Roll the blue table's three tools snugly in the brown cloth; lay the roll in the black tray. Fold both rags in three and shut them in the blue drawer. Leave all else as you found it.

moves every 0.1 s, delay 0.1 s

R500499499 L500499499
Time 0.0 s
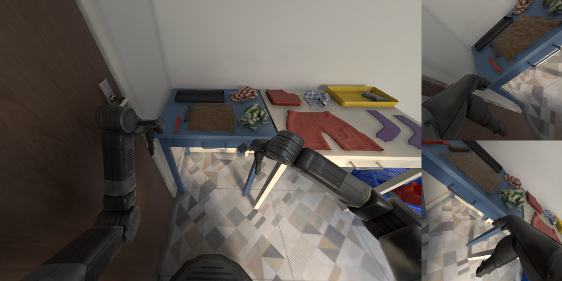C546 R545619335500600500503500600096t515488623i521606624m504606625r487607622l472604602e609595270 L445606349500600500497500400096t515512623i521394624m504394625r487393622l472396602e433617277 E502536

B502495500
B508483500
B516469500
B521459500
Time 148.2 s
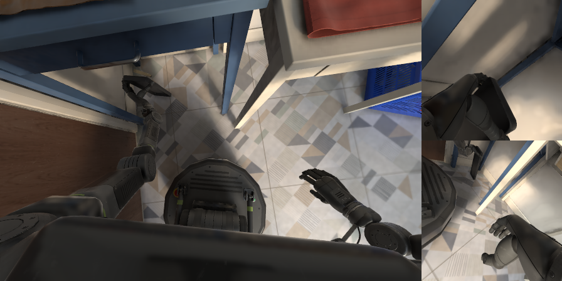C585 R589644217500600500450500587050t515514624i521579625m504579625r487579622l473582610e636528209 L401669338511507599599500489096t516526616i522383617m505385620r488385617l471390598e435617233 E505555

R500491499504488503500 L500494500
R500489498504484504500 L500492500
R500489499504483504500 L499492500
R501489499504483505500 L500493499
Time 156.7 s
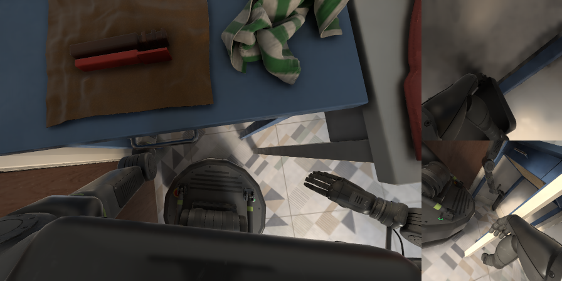C585 R589634217481598509413479545050t515514624i521579625m504579625r487579622l473582610e634519220 L400665342511507599599500489096t515526616i521383617m504384620r488385617l471390598e435617234 E505555

L500502499
L500502500
L500502500
L499501500
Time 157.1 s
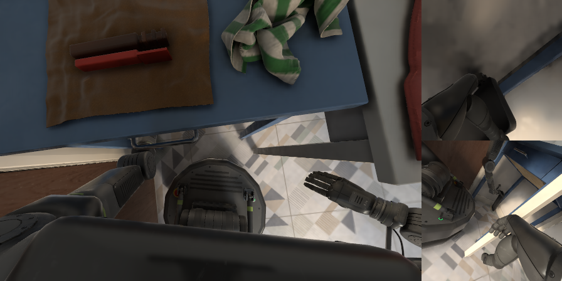C585 R589634216481598509413479545050t515514624i521579625m504579625r487579622l473582610e634519219 L400666342511507599599500489096t515526616i521383617m504384620r488385617l471390598e435616235 E505555

L500502500
L500499499
L500498499
hold
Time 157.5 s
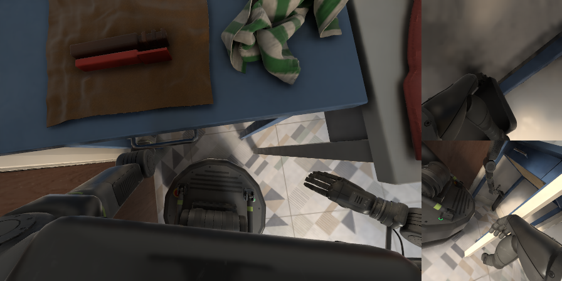C585 R589634217481598510413479545050t515514624i521579625m504579625r487579622l473582610e634519220 L400667342511507599599501489096t516526616i522383617m505385620r488385617l471390598e434616237 E505555

hold
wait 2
L500499501
L502498502
L503498503
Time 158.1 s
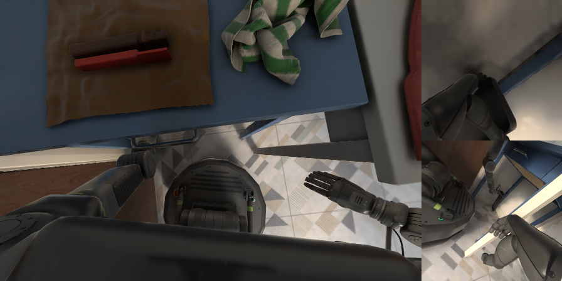C585 R589634217481598509413479545050t515514624i521579625m504579625r487579622l473582610e634519220 L400667342511507599599500489096t516526616i522383617m505385620r488385617l471390598e434616236 E505555

L504498503
L502498502
L501500501
L500501500
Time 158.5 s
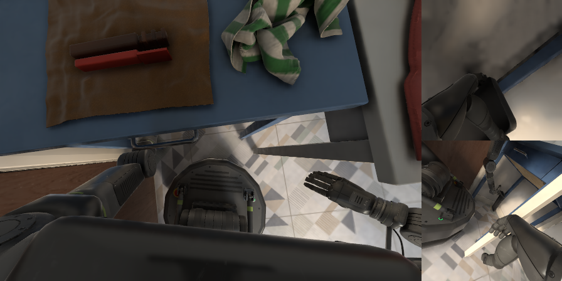C585 R589634216481598509413479545050t515514624i521579625m504579625r487579622l473582610e634519219 L402666343511507599599500489096t516526616i521383617m504385620r488385617l471390598e435616237 E505555

L500502500
L500501500
L499501500
L499501499
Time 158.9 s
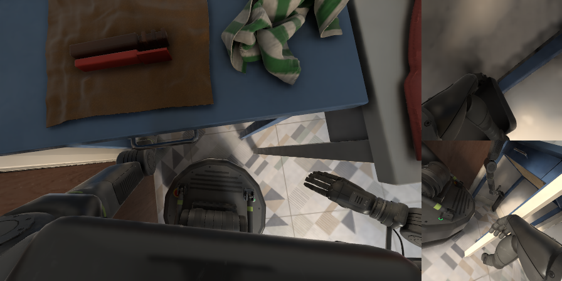C585 R589634216481598509413479545050t515514624i521579625m504579625r487579622l473582610e634519219 L402668343511507599599500489096t516526616i521383617m504385620r488385617l471390598e435615239 E505555

L500502499
L500502499
L500501500
L500501500
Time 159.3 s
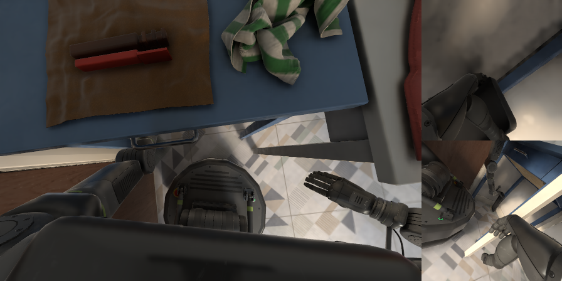C585 R589634216481598509413479545050t515514624i521579625m504579625r487579622l473582610e634519219 L402669343511507599599500489096t516526616i521383617m504385620r488385617l471390598e434615240 E505555

hold
L499499499
hold
hold
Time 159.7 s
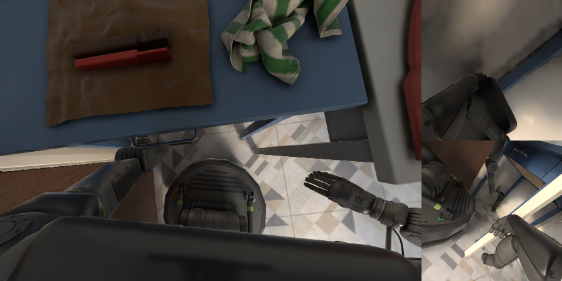C585 R589634217481598509413479545050t515514624i521579625m504579625r487579622l473582610e634519220 L402669344511507599599500489096t516526616i522383617m505385620r488385617l471390598e434615241 E505555

Lt494482506m501513503
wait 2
L500498499
L499497497
L499496496
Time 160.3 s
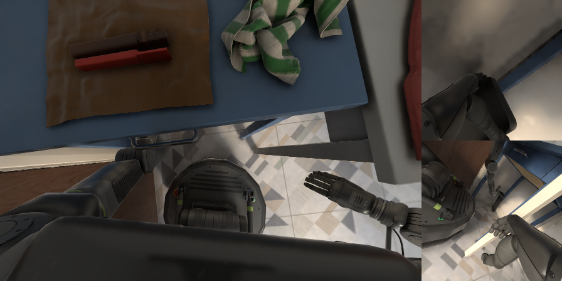C585 R589634217481598509413479545050t515514624i521579625m504579625r487579622l473582610e634519220 L401669343511507599599500489096t516526616i522383617m505384620r488385617l471390598e434615240 E505555

L498496496
L498497495
L497498493
L497498491
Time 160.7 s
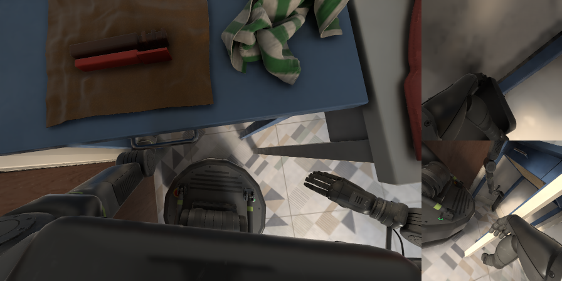C585 R589634216481598509413479545050t515514624i521579625m504579625r487579622l473582610e634519220 L401668341511507599599500489096t515526616i522383617m505384620r488385617l471390598e434616237 E505555

L497498491
L497498492
L497499491
L499499490500499500500
